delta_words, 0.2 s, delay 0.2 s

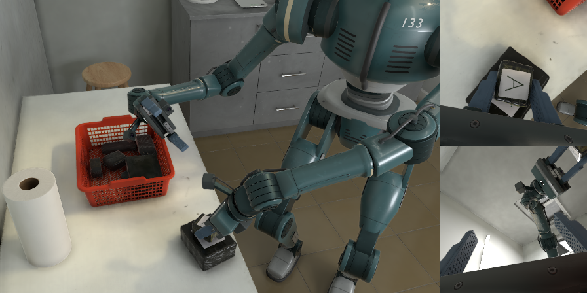R -86 548 785, 49 -18 -86, 49 87 10, 110. L 11 697 628, -48 82 30, 52 -1 85, 45. Camera 769, 3 60 80, 100 -6 0

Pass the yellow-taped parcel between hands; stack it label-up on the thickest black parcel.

R right 0 tipaway 0 L left 1 down 6 tipaway 0 close 2
